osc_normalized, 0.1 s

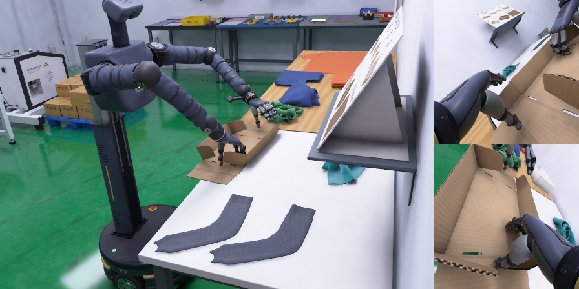R 551 -71 816, 1 0 -100, 47 88 0, 83, tips 15 -1 125, 22 95 126, 4 99 124, -13 97 121, -27 96 107. L 614 230 865, 43 -36 -83, -63 53 -56, 96, tips 15 12 123, 21 -106 124, 4 -106 125, -12 -107 121, -28 -105 102. Base. Camera 1114 -1431 1575, -37 82 -42, 92 38 -8

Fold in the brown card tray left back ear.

[0.000, 0.000, 0.000, 0.000, 0.000, 0.000, -0.73, 0.000, 0.000, 0.000, 0.000, 0.000, 0.000, 0.000, 0.000, 0.000, 0.000, 0.000, 0.000, 0.000, 0.000, 0.000, 0.078, 0.035, 0.001, 0.000, 0.000, 0.000, -1.00, 0.000, 0.000, 0.000, 0.000, 0.000, 0.000, 0.000, 0.000, 0.000, 0.000, 0.000, 0.000, 0.000, 0.000, 0.000, 0.000, 0.000, 0.000]
